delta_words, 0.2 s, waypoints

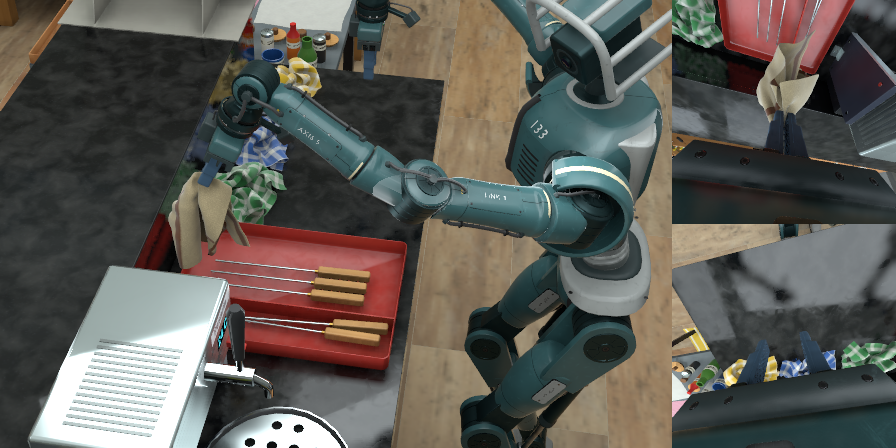R 84 1165 1784, -1 100 0, -13 0 -99, 44. L -202 1050 1276, -43 90 4, -11 -1 -99, 4. Base. Camera 1359, 1 67 74, 100 -1 0

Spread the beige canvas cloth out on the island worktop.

R right 11 away 1 tipleft 1 L right 41 up 12 away 34 cw 1 tipright 2 open 1 B500500500
